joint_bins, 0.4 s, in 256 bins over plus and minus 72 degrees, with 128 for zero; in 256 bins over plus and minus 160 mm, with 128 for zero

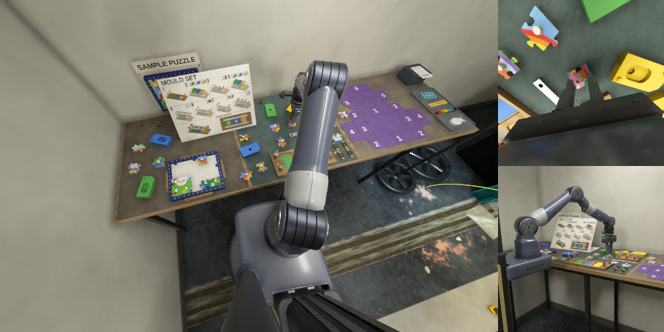R joints 19 66 53 0 61 -99, 642 -194 40, -1 -1 -100, 98 -17 -1, 26. Torso joints 524. Base. Camera 26 143 732, 46 -7 -89, -15 -99 0

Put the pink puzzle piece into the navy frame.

128 130 128 128 126 128 61 128 128 128 128
